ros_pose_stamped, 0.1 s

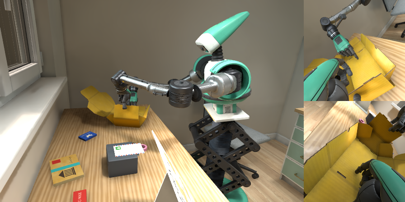R 555 -122 16, 0 0 -100, -1 100 0, 57, tips 19 -3 124, 14 96 126, 6 44 74, -10 40 66, -22 39 59. L 570 105 124, -1 0 -100, 5 100 0, 29, tips 16 -17 107, 16 -77 107, 6 -44 74, -10 -41 66, -22 -39 60. Base. Camera 407 1104 495, 2 -95 -31, -100 -3 5
right_pose: {position: {x: 0.5549, y: -0.1218, z: 0.0158}, orientation: {x: -0.005, y: 1.000, z: 0.002, w: 0.002}}
right_gripper: {position: 0.0575}
right_thumb: {thumb_x: 0.0187, thumb_y: -0.0026, thumb_z: 0.1241}
right_index: {index_x: 0.0144, index_y: 0.0958, index_z: 0.1257}
right_middle: {middle_x: 0.0060, middle_y: 0.0439, middle_z: 0.0738}
right_ring: {ring_x: -0.0097, ring_y: 0.0399, ring_z: 0.0660}
right_little: {little_x: -0.0218, little_y: 0.0395, little_z: 0.0593}
left_pose: {position: {x: 0.5698, y: 0.1055, z: 0.1237}, orientation: {x: -0.025, y: -1.000, z: 0.000, w: 0.004}}
left_gripper: {position: 0.0286}
left_thumb: {thumb_x: 0.0156, thumb_y: -0.0169, thumb_z: 0.1069}
left_index: {index_x: 0.0160, index_y: -0.0772, index_z: 0.1075}
left_middle: {middle_x: 0.0062, middle_y: -0.0436, middle_z: 0.0744}
left_ring: {ring_x: -0.0097, ring_y: -0.0406, ring_z: 0.0661}
left_little: {little_x: -0.0216, little_y: -0.0393, little_z: 0.0597}
base: {forward: 0.0000, left: 0.0000, turn_left: 0.000}

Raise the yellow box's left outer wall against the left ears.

right_pose: {position: {x: 0.5547, y: -0.1230, z: -0.0003}, orientation: {x: -0.005, y: 1.000, z: -0.002, w: -0.004}}
right_gripper: {position: 0.0541}
right_thumb: {thumb_x: 0.0142, thumb_y: 0.0004, thumb_z: 0.1251}
right_index: {index_x: 0.0151, index_y: 0.0943, index_z: 0.1257}
right_middle: {middle_x: 0.0061, middle_y: 0.0439, middle_z: 0.0730}
right_ring: {ring_x: -0.0105, ring_y: 0.0400, ring_z: 0.0659}
right_little: {little_x: -0.0216, little_y: 0.0395, little_z: 0.0593}
left_pose: {position: {x: 0.5740, y: 0.1283, z: 0.1188}, orientation: {x: -0.025, y: -1.000, z: 0.016, w: 0.006}}
left_gripper: {position: 0.0284}
left_thumb: {thumb_x: 0.0155, thumb_y: -0.0171, thumb_z: 0.1068}
left_index: {index_x: 0.0161, index_y: -0.0776, index_z: 0.1070}
left_middle: {middle_x: 0.0062, middle_y: -0.0436, middle_z: 0.0745}
left_ring: {ring_x: -0.0105, ring_y: -0.0406, ring_z: 0.0656}
left_little: {little_x: -0.0214, little_y: -0.0393, little_z: 0.0598}
base: {forward: 0.0002, left: 0.0000, turn_left: 0.000}
